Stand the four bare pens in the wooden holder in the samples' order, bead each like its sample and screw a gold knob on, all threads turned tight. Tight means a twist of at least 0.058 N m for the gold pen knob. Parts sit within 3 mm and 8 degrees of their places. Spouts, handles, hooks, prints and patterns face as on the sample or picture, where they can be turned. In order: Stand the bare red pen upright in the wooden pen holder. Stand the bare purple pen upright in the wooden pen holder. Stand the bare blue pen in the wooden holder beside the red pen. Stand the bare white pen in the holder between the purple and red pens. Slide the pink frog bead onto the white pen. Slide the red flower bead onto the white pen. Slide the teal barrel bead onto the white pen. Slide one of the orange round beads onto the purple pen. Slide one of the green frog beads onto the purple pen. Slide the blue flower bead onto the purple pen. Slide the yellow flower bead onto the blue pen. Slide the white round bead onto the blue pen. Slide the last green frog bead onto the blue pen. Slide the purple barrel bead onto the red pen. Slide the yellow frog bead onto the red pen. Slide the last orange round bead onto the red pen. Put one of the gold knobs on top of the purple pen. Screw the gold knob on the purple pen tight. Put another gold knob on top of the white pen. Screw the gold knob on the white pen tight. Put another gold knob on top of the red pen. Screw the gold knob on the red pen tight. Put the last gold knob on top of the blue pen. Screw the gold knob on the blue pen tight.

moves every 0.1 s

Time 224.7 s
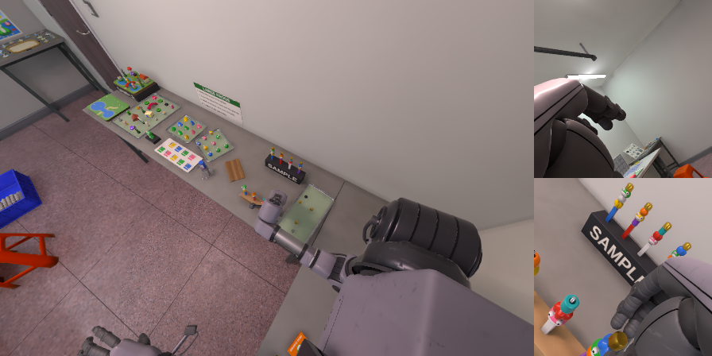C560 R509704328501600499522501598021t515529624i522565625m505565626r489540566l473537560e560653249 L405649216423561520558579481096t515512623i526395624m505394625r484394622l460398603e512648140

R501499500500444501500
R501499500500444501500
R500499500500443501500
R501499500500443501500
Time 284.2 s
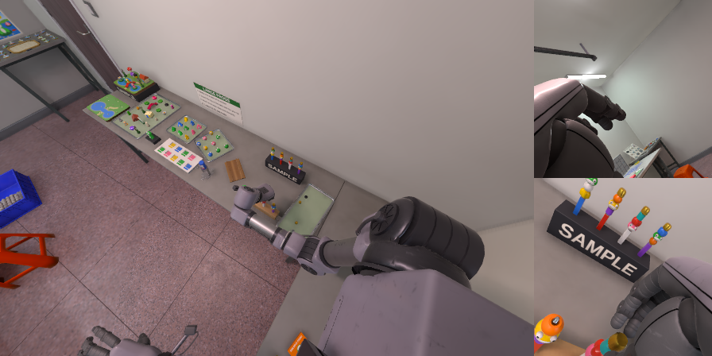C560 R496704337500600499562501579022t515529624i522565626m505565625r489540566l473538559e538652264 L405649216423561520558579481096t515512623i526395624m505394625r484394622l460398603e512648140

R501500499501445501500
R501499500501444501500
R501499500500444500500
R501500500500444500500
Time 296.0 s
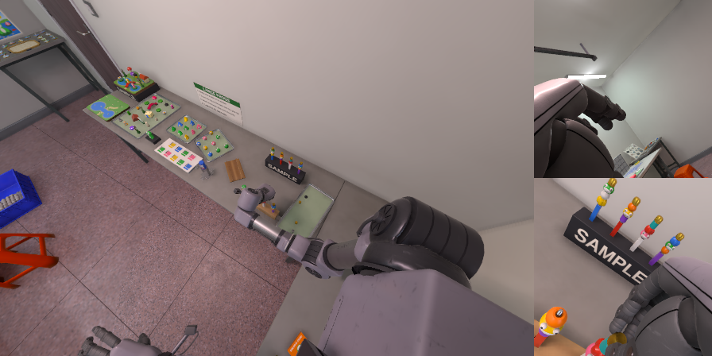C560 R496704337499600499566501575008t515536624i521559625m505558625r488543556l472540551e540653263 L405649216423561520558579481096t515512623i526395624m505394625r484394622l460398603e512648140

R501499500500536498500t501510496i500495498m500495498l500501500
R501500500500520499500t500503499i500498499m500498499
Rt500499500i500501500m500501500l500499500
Rl500499500
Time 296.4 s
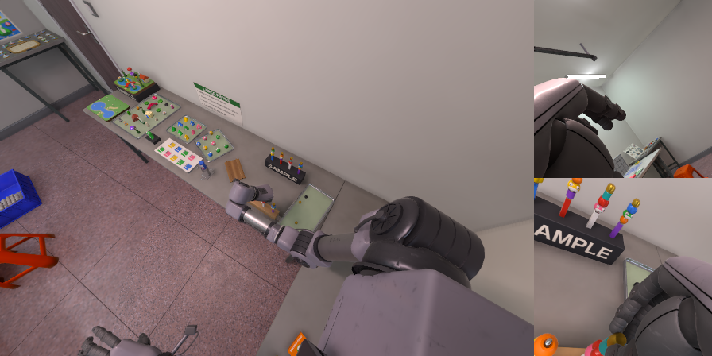C560 R496704337500600500587500549010t515534624i522560625m505559625r488543556l472540551e533651269 L405649216423561520558579481096t515512623i526395624m505394625r484394622l460398603e512648140

Ri500501500m500501500
Rt500499500i500501500m500501500
Rt500497500i500503500m500503500
Rt500494500i501505500m500506500r500499503l500499502
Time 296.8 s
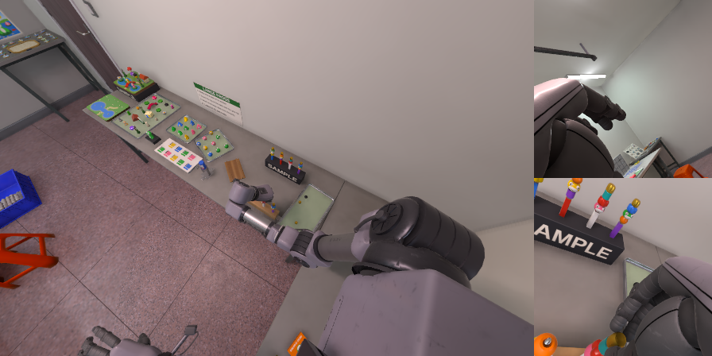C560 R496704337500600500587500549015t515532625i522562625m505561625r488543556l472539551e533650269 L405649216423561520558579481096t515512623i526395624m505394625r484394622l460398603e512648140

Rt500496500m500505500r500498506l500499504
Ri500502500m500502500r500497507l500499506
Rr500499506l500499505
Rr500500504l500499504
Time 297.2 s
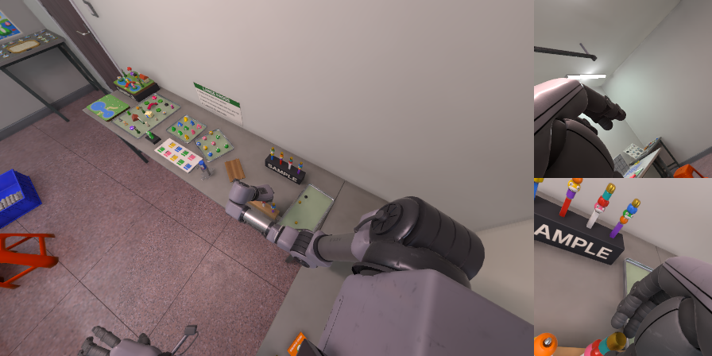C560 R496704337500600500587500549021t514529624i522565625m505565625r489540564l473538557e533650269 L405649216423561520558579481096t515512623i526395624m505394625r484394622l460398603e512648140

Rr500500503
hold
Rl500500501
R500500500500497500500
R500500500500478500500
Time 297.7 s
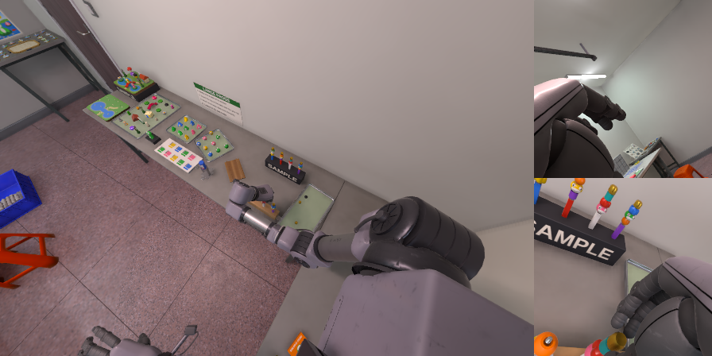C560 R496704337500600500585500553021t514529624i522565625m505565625r489540566l473537559e533651268 L405649216423561520558579481096t515512623i526395624m505394625r484394622l460398603e512648140

R500500499500458500500
R501500498500446500500
R501500499500444501500
R501499501501444501500
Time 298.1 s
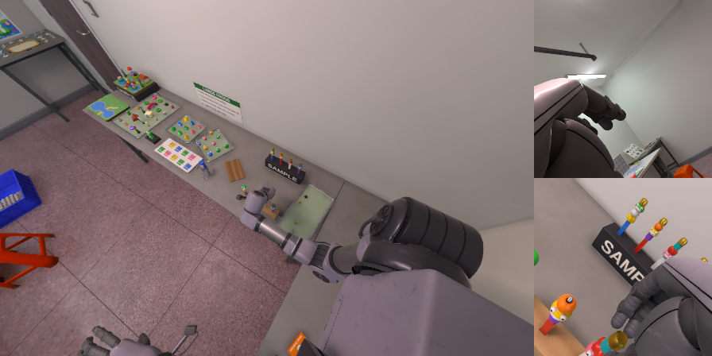C560 R496704337500600499526501597021t514529624i522565625m505565625r489540566l473537560e547654259 L405649216423561520558579481096t515512623i526395624m505394625r484394622l460398603e512648140

R501499500501443501500
R501499500501444501500
R500499500500444501500
R501499501500445501500
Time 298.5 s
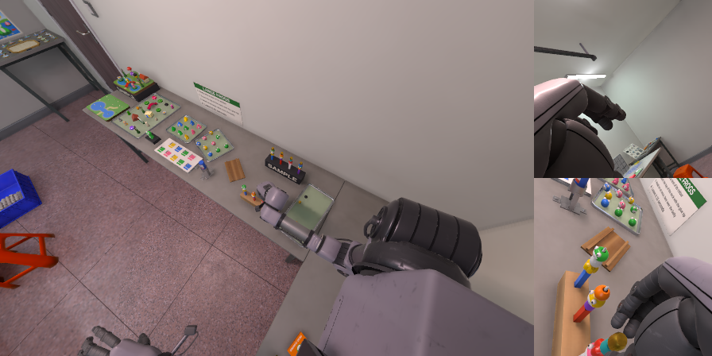C560 R496704336501600500449501586021t514529624i522565625m505565625r489540566l473537560e566653260 L405649216423561520558579481096t515512623i526395624m505394625r484394622l460398603e512648140

R501499500500444501500
R501499500500443501500
R500499501500444501500
R500499501499443501500
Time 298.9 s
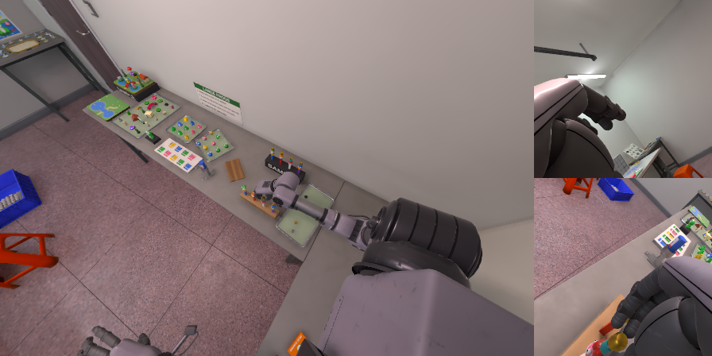C560 R496704337501600501403501523021t514529624i522565625m505565625r489540566l473537560e581648278 L405649216423561520558579481096t515512623i526395624m505394625r484394622l460398603e512648140

R500498501499444501500
R500498501499444501500
R500499501499444500500
R500499501499443500500
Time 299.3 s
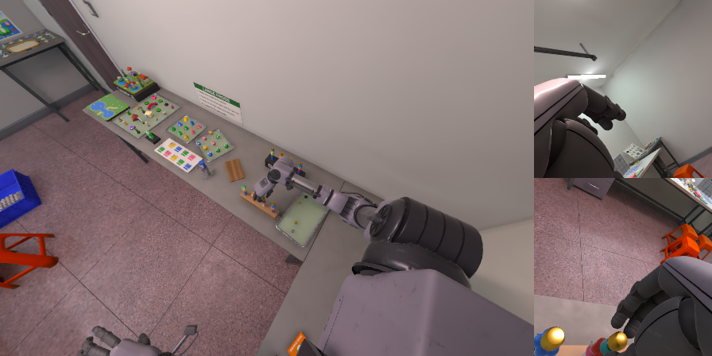C560 R497704337501600502416501446021t514529624i522565625m505565625r489540566l473537560e576643296 L405649216423561520558579481096t515512623i526395624m505394625r484394622l460398603e512648140

R499498501499445500500
R499498500498454500500
R499499500499465500500
R500499500499480499500
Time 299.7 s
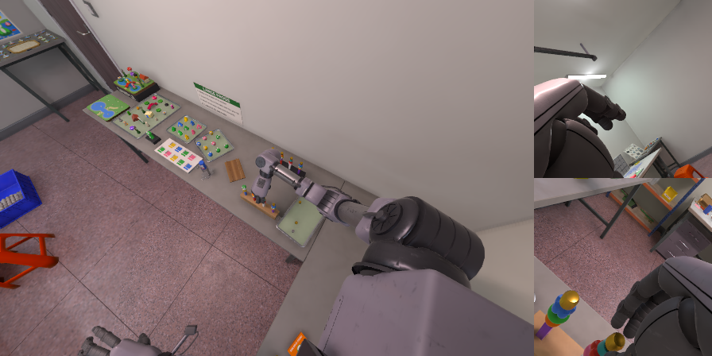C560 R496704337499600501460500408021t514529624i522565625m505565625r489540566l473537560e557643302 L405649216423561520558579481096t515512623i526395624m505394625r484394622l460398603e512648140

hold
hold
R500500500500500500500t501502500i500499500m500499500
Rt501506500i500496500m500495500
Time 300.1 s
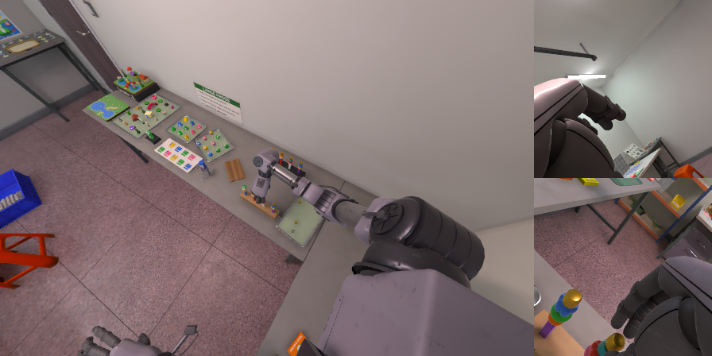C560 R496704337500600500462500407020t515530624i522565625m505564625r489540566l473537560e555643302 L405649216423561520558579481096t515512623i526395624m505394625r484394622l460398603e512648140

hold
Rt500505500i500496500m500495500
Rt500505500i500496500m500495500
Rt499500500i500496500m500495500
